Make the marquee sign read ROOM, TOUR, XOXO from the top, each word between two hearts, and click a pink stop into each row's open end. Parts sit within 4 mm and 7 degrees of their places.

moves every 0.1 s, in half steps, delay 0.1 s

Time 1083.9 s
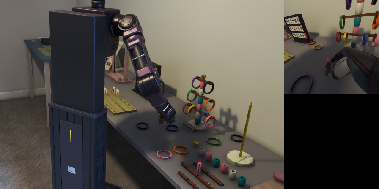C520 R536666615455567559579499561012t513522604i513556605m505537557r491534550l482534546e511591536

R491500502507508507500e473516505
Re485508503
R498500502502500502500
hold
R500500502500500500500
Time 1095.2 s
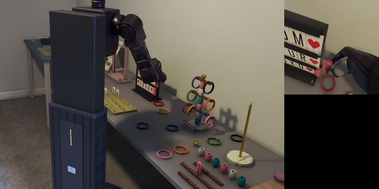C520 R536647718482591538591501542004t513527605i513548606m505538553r492535547l482535543e515606624

hold
hold
R498498498
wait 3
R495498507502500500500
R491498515502498502500
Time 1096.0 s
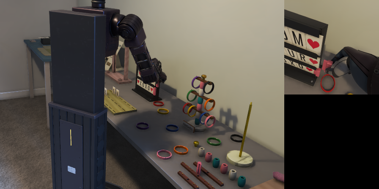C520 R536647718482591538591501542004t513527605i513548606m505538553r492535547l482535543e515606623

R488498520502498502500
R486500520
R484500519
R487498518
R490498512
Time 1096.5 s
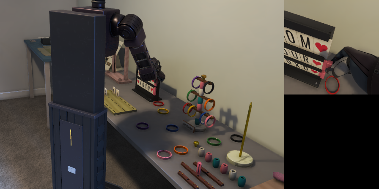C520 R533647723480590539590501543004t513527605i513548606m505538553r492535547l482535543e513605627

hold
R496498501
hold
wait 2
R495498505t501513496i502488496
R492498511t503521491i504479491m500499501l500500501
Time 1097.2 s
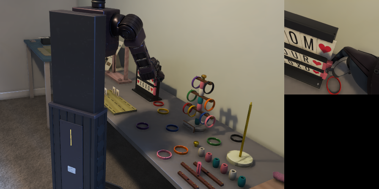C520 R533647724480590539590501543003t513527605i513549606m505538553r492535547l482535543e512604629

R489498514t504529486i506472485
R487498516
R487498518t506529486i506472484r499501500
R486498522m500500499l500500499
R486498522
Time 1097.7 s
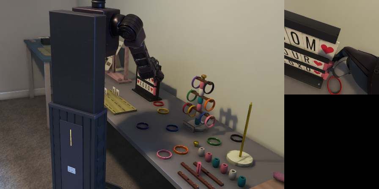C520 R532647725481590538591501542001t510529604i513548606m505537554r492536547l482535544e511603631

Rt506528487i506471484
hold
hold
R492498511t506521491i504477489r500500499
R495498503t506516494i504481492
R499498496t505513496i503485494
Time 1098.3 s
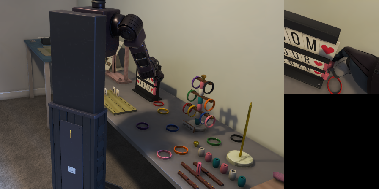C520 R532647725481590538591501542001t509529604i513548606m505537553r491536547l481535543e511603632

R501498492t503510497i502487495
R501498492t502508498i502489497
Rt500507498i501490497
Rt500506498i502491497m500500501r500500501l501500501
Ri501492497m500500502r500499502
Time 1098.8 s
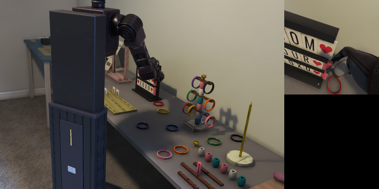C520 R532647725480590539590501543003t512528604i513549606m505537553r491536547l481535543e512604629

Rt499505499l501500502
R499498496i501493498m500500502r500499502
Rt499505499m500500502l500499502
Rt500503499i501497499m500500501l500500501
R501498494t500500499i500499500m500500499r500500499l500500499
R501498492t500498500i499502500
Rt500496500i499504500
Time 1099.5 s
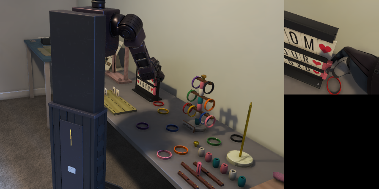C520 R533647724480590539590501543005t512526604i513550606m505537555r491535549l482534544e512604629

R503500486t500493500i499509499m500500501r500500501l500500501
R507500475500500498500t500496500i499507499m500499504r500498503l501499503
R500498455i500504499m500500504l500499502e518518455
R481498436498502498500m500500503r500498503e516526436
R459500423t501501500i500499500m500501503r500500502l500500501
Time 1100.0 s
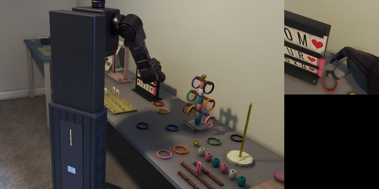C520 R534647717481590539591500542014t512521604i513558605m506537558r491533551l482533546e514606624

R439500420m500500502r500500502
R430498426m500500502l501500501
R429500432r500500502l500500501
R441500443m500500502l500500501
R457500458l500500501e487510461
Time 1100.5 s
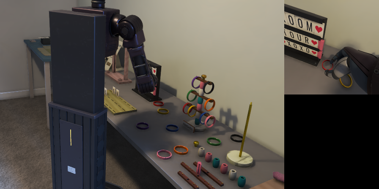C520 R520646700482591538591500542012t513522604i512557605m506537561r492533554l482533547e510614605

R476500477r500501501l500500501
R489500492l500500501
hold
Rl501500501
R498500500
B500500501
B496497508
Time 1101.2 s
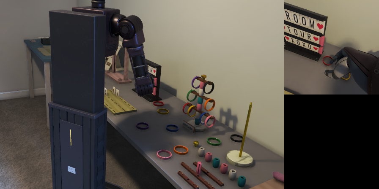C520 R515646694482591538591500542012t513522604i512557605m506537562r492534556l482533549e508616600

B488492522
B480487537
B473482551
B468477561
B465474568
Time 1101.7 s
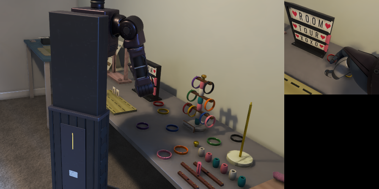C520 R505647692478591536586500551012t513522604i512557605m506537562r492534556l482533550e508616597

B464474570
B464474570
B467476565
B471479556
B477484545
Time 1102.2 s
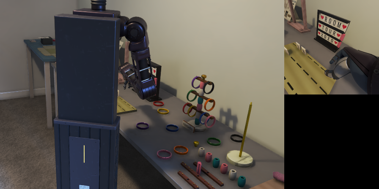C520 R483646681470591530570500571012t513522604i512557605m506537562r492534556l482533550e511616591

B485489531
B493495515
hold
hold
hold
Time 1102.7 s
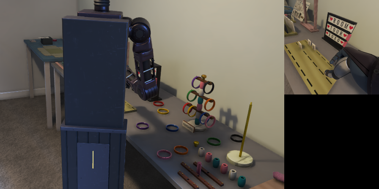C520 R476646676467591526563500578012t513522604i512557605m506537562r492534556l482533550e512616589

hold
R511500482500492500500
R521502465500484500500
R537502444500472500500
R546504429500466500500
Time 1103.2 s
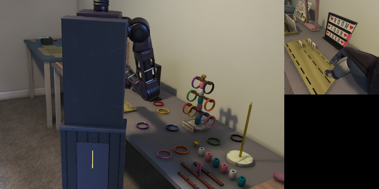C520 R478647673466591525559500581012t513522604i512557605m506537562r492534556l482533550e516615586

R553504420500462500500
R553504420500460500500e618444444
R553504420500460500500
R551506420500460500500
R551504420500460502500
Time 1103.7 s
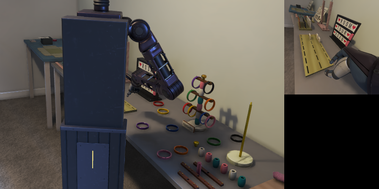C520 R491648654460591513530500596012t513522604i512557605m506537562r492534556l482533550e543605572

R553504420498460500500
R553506420498460500500
R551506420500460500500
R551504420500460500500
R553504420500460500500
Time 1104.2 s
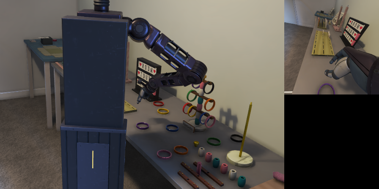C520 R504649633458591498495500600012t513522604i512557605m506537562r492534556l482533550e564581565

R553506420498460500500
R551504420498460502500
R551504420500460502500
R553504420500460500500
R552504418500458500500
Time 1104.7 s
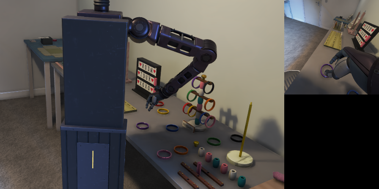C520 R518650612461591484461499592012t513522604i512557605m506537562r492534556l482533550e573559570

R552502418498460500500
R550502418498460500500
R552504418498460500500
R552504418500460500500
R550504418500460500500
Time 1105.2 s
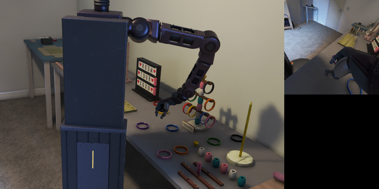C520 R532651591469591471432500573012t513522604i512557605m506537562r492534556l482533550e574550573

R549504420498460500500
R549504422498460500500
R551504420500460500500
R550504418500460500500
R550504418498460500500
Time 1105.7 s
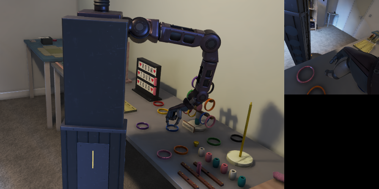C520 R544653572479591463412499548012t513522604i512557605m506537562r492534556l482533550e575549572

R549504420498458498500
R549504420500460498500
R549504420500460500500
R552504418498460500500
R549506420498460498500
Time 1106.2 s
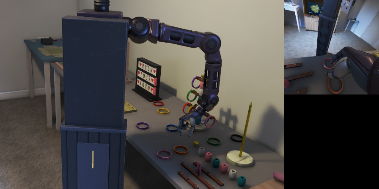C520 R559654549495591459401499512012t513522604i512557605m506537562r492534556l482533550e574550570

R543518422500462498500
R534530427500466500500
R516542448498478500500
R499544473
R491532492500498498500
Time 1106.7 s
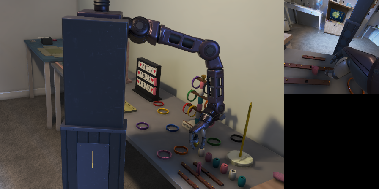C520 R569660530507591458402499482012t513522604i512557605m506537562r492534556l482533550e573558565

R492516499
R496506501
hold
hold
hold
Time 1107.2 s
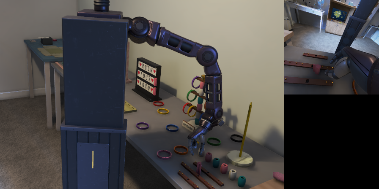C520 R569665529508591459402500481012t513522604i512557605m506537562r492534556l482533550e571563563

hold
hold
R497498506
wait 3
R501510494500502500500
R505524485500506500500
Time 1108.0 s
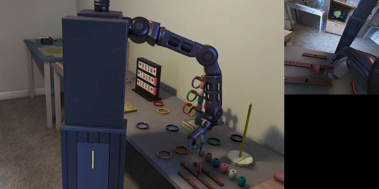C520 R568665530508591459402500481012t513522604i512557605m506537562r492534556l482533550e572563563

R506534477500510500500
R507536475500512500500
R506534477
R503528482500504500500
R502522488
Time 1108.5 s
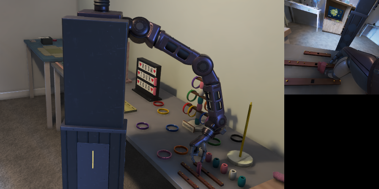C520 R570673524504591458401499489012t513522604i512557605m506537562r492534556l482533550e567573557

R499516492
R499510496498500498500
hold
hold
Rt500505500i500495500
